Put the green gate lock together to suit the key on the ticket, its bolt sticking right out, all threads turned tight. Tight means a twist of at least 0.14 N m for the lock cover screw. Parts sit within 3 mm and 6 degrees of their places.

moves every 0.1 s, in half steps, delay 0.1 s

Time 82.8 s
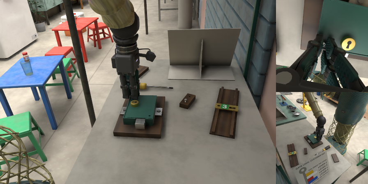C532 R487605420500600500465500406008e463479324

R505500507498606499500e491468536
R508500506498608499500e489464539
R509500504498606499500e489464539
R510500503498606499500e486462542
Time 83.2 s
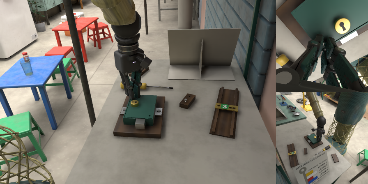C532 R488605421499600500408500460008e461472332

R510500503499606497500e482460545
R509500500499606497500e480458548
R510500498498606499500e479456552
R509500496498606499500e478460554
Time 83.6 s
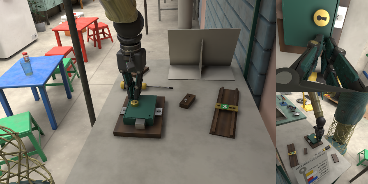C532 R490605421500600501408499539008e458464341

R507500495498608499500e475458559
R505500494498606499500e473460563
R504500493497606501500e471462566
R502500492497606501500e469464567
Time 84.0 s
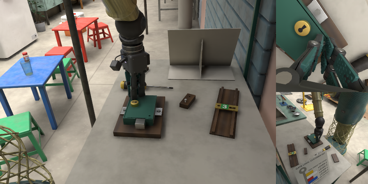C532 R492605420500600501465499594008e453455353

R499500493498606499500e468468569
R497500492497606501500
R498500495497582501500
R498500499497538501500
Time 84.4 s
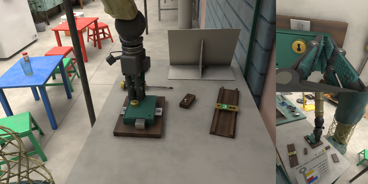C532 R492605418500600501544499590008e446448368

hold
hold
R502500505502454501510e518512464
R502500510502410501508e533524434
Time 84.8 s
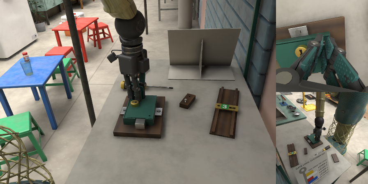C532 R491605417500600500559500581008e445447372

R502500510502394501500e535532426
R500500509502392501500e534538427
R499500511502392501500e534540432
R497502510502394501500e532540436
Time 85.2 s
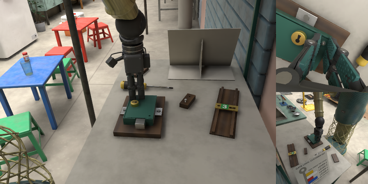C532 R492605420500600500478500598016e453455355

R495502506500394500500e529542438
R495502506500394500500e526544444
R492500507502396501500e522542446
R491500504502394501500e520542450
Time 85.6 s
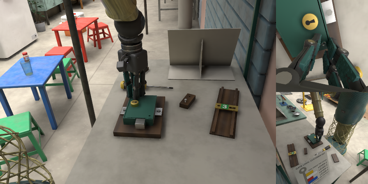C532 R491605421500600500414500551016e458464342

R491500500502394501500e518540455
R489500499502394501500e517540457
R489500499500394500500e513538460
R492502498500394500500e512536463
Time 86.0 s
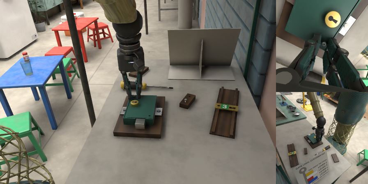C532 R489605421500600500401500483016e460470334

R494500495502394501500e510536462
R495500493502394501500e509532464
R495502493500396500500e508532466
R496500494500398500500e506530470
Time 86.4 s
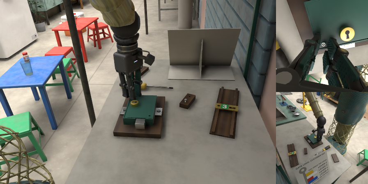C532 R488605420500600500445500417016e462478326

R497500492502400501500
R500500491502400501500e504526475
R502500492500400500500e504526475
R503502495500400500500e504528478
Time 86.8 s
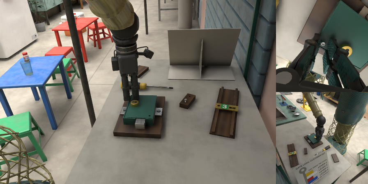C532 R487605418500600500519500402016e463484320

R503500495500430500500
R501500498500470500484
hold
hold
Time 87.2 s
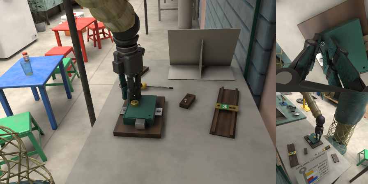C532 R488605417501600500565500424015e464487316

hold
R500500500500502500500
R499500502500532500500
R497500505500574500500e499486515
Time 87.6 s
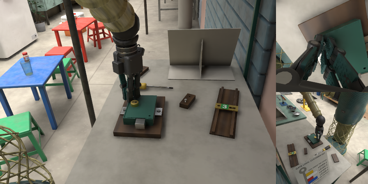C532 R487605418500600500557500418008e464487317

R498500508498596499500
R498500508498600499500e496476525
R500500509500600500500e496478525
R503500508500602500500e496474527
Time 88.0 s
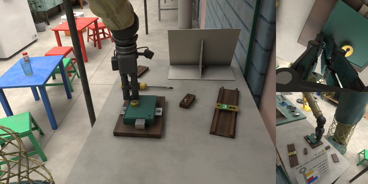C532 R487605419500600500496500400008e463483321

R503500508500602500500
R504500509498604499500e493470532
R505500507498606499500e494470535
R508500506498608499500e491468536
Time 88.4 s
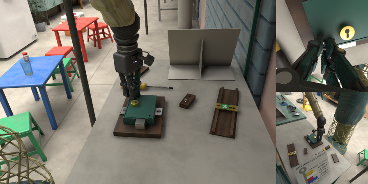C532 R488605421500600500426500432008e462477327

R509500504498608499500e490466538
R510500503498606499500e488464538
R511500501500606500500e486462542
R510500498498608499500e482460545
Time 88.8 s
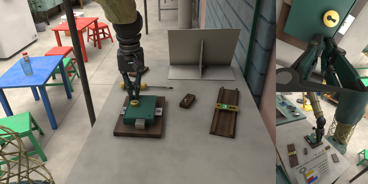C532 R490605421499600500401499517008e460468337

R510500498498608499500e480460548
R509500496498606499500e479458552
R507500495498606499500e476458557
R505500494498606499500e474460561
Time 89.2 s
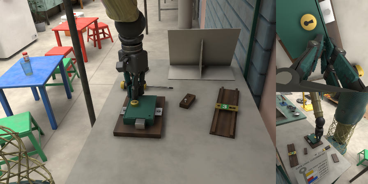C532 R491605420500600501437499578008e457461345

R504500493498606499500e472460564
R502500492497606501500e471462566
R500500491497606501500e470466570
R497502492497606501500e468470569
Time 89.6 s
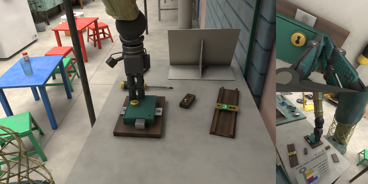C532 R492605418500600501523499597008e449450362

R498502495497586501500
R498502499497544501500
hold
hold
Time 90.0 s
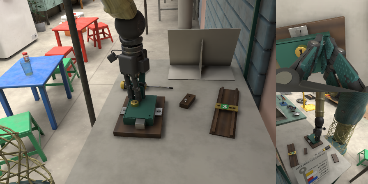C532 R491605417500600499559500581008e446447370

R502500505502454501510e519514462
R502500510502408501508
R502502510502394501500e534534427
R500502509502390501500e535540426
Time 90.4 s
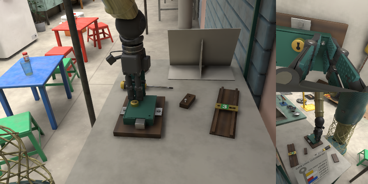C532 R492605418500600500520500598016e448450364

R497502510502390501500e535542430
R498502508502392501500e532544436
R496502507502394501500e528544440
R494502508502394501500e526546444
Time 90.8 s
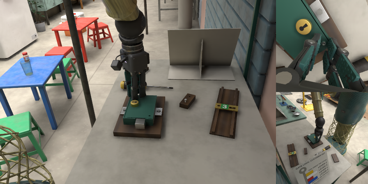C532 R491605420500600500442500581017e455458350

R492502507500394500500e523544449
R491502504500394500500e520542452
R490502502502392501500e518542455
R491502500502392501500e515540456
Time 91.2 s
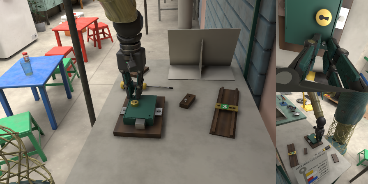C532 R490605421500600500401500513016e459467338

R490502497502396501500e513538460
R490502497501394503500e512536463
R491502496499392502500e511536465
R494502495502394501500e509536464
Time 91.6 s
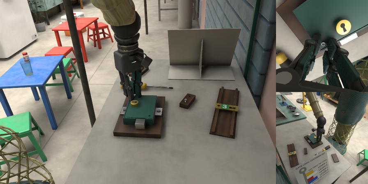C532 R488605421500600500422500438016e462475329

R496502494502396501500e507532463
R497502492502396501500
R497502492502398501500e504528473
R499502493499400502500e505530471
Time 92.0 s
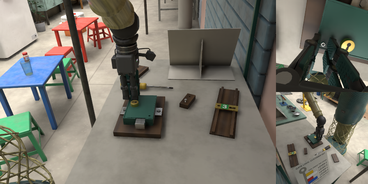C532 R487605419500600500500500400016e463483321

R502502492499400502500
R504502493502400501500e503526477
R500502496502430501500e502520483
R501502498500470500484
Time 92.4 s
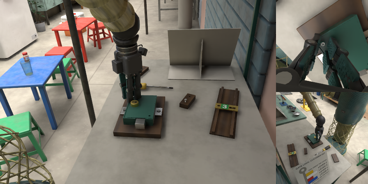C532 R487605417500600500562500422016e464488316

hold
hold
hold
hold
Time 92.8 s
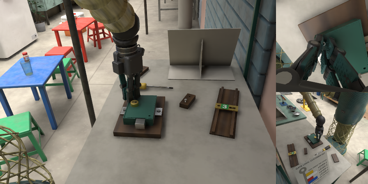C532 R487605417500600500565500424008e464488316

R499500502500532500500
R497500505500574500500e499484515
R498502508498596499500
R500502509498600499500e498476526
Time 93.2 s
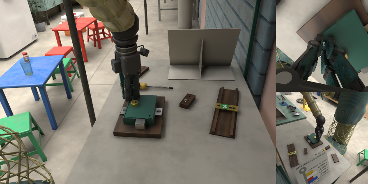C532 R487605418500600500534500406008e464487317

R500502509498602499500e496478525
R503502508500604500500e496476527
R504502509500606500500
R505502507498606499500e495470533
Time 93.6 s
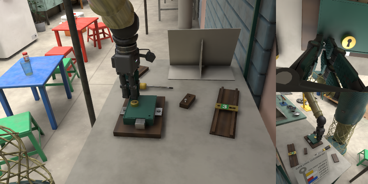C532 R487605420500600500458500409008e463481323

R508502506498606499500e494472530
R508502506500606500500e492468534
R509502504498608499500e490466538
R510502503498608499500e488464541
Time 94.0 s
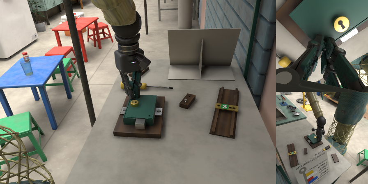C532 R489605421499600500403500477008e461473332

R511502501498608499500e486462542
R510502498498608499500e485460544
R510502498498606499500e481460547
R509502496498606499500e480458550
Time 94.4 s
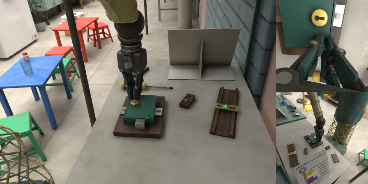C532 R490605421499600501411499546008e459467338

R507502495496606498500e477458555
R505502494496606498500e475458559
R504502493498608499500
R502502492498608499500
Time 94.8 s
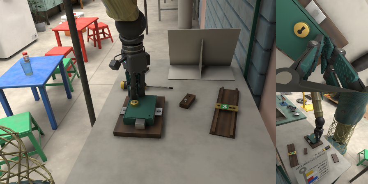C532 R492605419500600501472499596008e455458349

R502502492498606499500e471464568
R499502493497606501500e471468566
R498502495497586501500
R501502498498542499500
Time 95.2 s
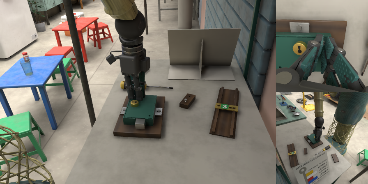C532 R491605418500600501549500587008e449450363

R502502501500512500500
R502502501
hold
R503502504500478500510
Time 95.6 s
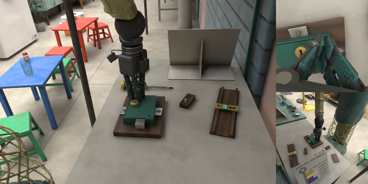C532 R491605417500600500559500581008e447448368

R504502506500436500508e520520459
R503502508500404500500
R500502509502394501500e534538432
R499502511502390501500e536544428
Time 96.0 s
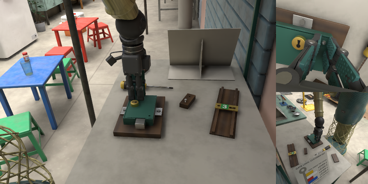C532 R492605418500600500512500599016e450451361

R497502510502392501500e533546434
R496502509500392500500e528544440
R496502509500394500500e526546444
R494502508501396503500
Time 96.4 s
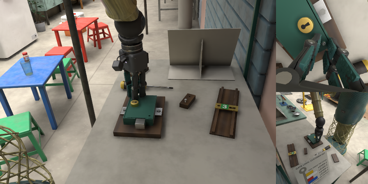C532 R491605420501600500435501576016e456460346

R491502504501394503500
R492502503502394501500e518540455
R490502502502392501500
R489502499502392501500e514540458
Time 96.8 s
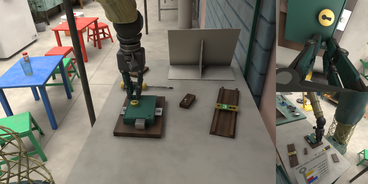C532 R490605421500600500400500505016e460469336

R490502497502394501500e512538462
R491502496502394501500e511536465
R493502496502394501500e510536467
R495502493500396500500e507534468
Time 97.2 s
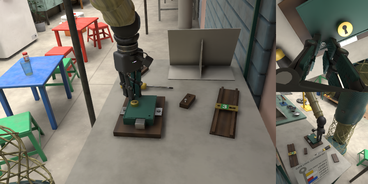C532 R488605420500600500434500424016e463478326

R495502493499396502500e506532470
R496502494501398503500e505530471
R499502493502400501500
R500502491502400501500e504528473
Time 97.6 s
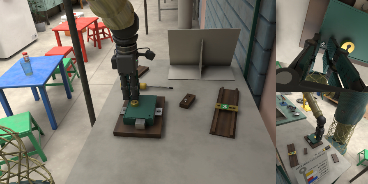C532 R487605419500600500498500400016e463483321

R500502491499400502500e505530476
R504502493500408500500e504526479
R504502497502446501500e501514489
R500502500499482502484
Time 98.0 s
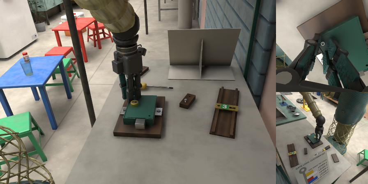C532 R488605417501600500562500422016e464489316

R499502502500498500500
R499502502500500500500
hold
R500502500500510500500
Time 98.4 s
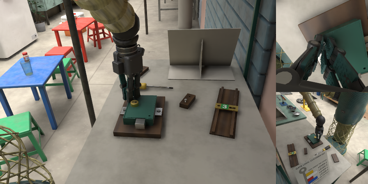C532 R487605417500600500565500424008e464489316

R498502504500548500500e500492509
R496502507500586500500
R498502508498600499500e499478524
R500502509497602501500e499480524
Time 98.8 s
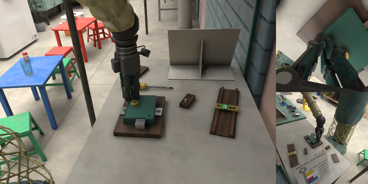C532 R487605418500600500526500403008e464486318

R502502510500602500500e496476525
R503502508500602500500e496474527
R504502509498604499500e496474527
R505502507498606499500e496472531
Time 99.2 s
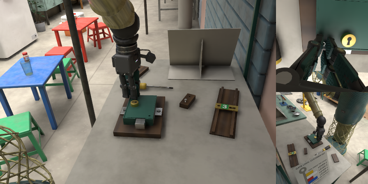C532 R487605420500600500451500413008e463481323

R508502506498606499500e493468532
R509502504498606499500e492468534
R509502504498606499500e489466535
R510502503499606497500e488464538
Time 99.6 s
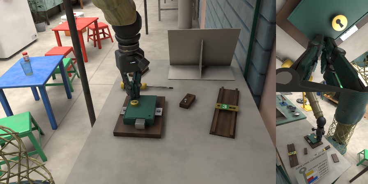C532 R489605421499600500403499475008e462475330

R511502501499608497500e487462540
R510502498498606499500e484460541
R508502497498606499500e481458547
R509502496498608499500
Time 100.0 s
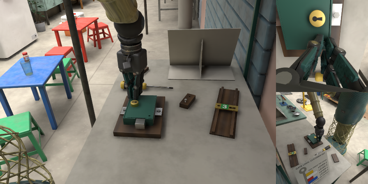C532 R491605421499600500415499553008e459467338

R507502495498606499500e478458554
R505502494498606499500e476460557
R504502493498606499500e473458563
R502502492498606499500e471460566
